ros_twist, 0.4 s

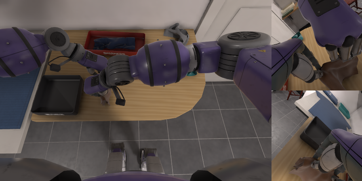R 298 146 134, 14 1 -99, 0 100 1, 0, tips 15 38 124, 19 53 125, 6 45 62, -10 43 56. L 374 146 134, -6 0 -100, 0 100 0, 0, tips 16 -38 124, 18 -54 124, 6 -45 62, -10 -43 56. Base. Head 0 66. Camera 89 0 639, 41 0 -91, 0 -100 0

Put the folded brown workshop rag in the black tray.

right_twist: {linear: {x: 0.000, y: 0.000, z: 0.000}, angular: {x: 0.00, y: 0.00, z: 0.00}}
right_gripper: {position: 0.000}
right_thumb: {thumb_x: 0.000, thumb_y: 0.000, thumb_z: 0.000}
right_index: {index_x: 0.000, index_y: 0.000, index_z: 0.000}
right_middle: {middle_x: 0.000, middle_y: 0.000, middle_z: 0.000}
right_ring: {ring_x: 0.000, ring_y: 0.000, ring_z: 0.000}
left_twist: {linear: {x: 0.000, y: 0.000, z: 0.000}, angular: {x: 0.00, y: 0.00, z: 0.00}}
left_gripper: {position: 0.000}
left_thumb: {thumb_x: 0.000, thumb_y: 0.000, thumb_z: 0.000}
left_index: {index_x: 0.000, index_y: 0.000, index_z: 0.000}
left_middle: {middle_x: 0.000, middle_y: 0.000, middle_z: 0.000}
left_ring: {ring_x: 0.000, ring_y: 0.000, ring_z: 0.000}
cmd_vel: {linear: {x: 0.000, y: 0.040}, angular: {z: 0.000}}
head: {pan: 0.00, tilt: 0.00}
